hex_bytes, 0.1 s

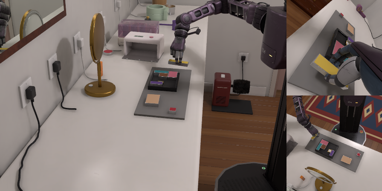R 184 669 1694, 0 100 0, -31 0 -95, 23, tips 13 22 104, 20 57 105, 5 57 105, -8 33 51, -18 33 46. Base. Camera 735, 0 45 89, 100 -1 0

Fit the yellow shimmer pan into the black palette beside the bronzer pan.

7C88B57ED8047FF981E6F800800800800800800800800800800800800800800800800800800
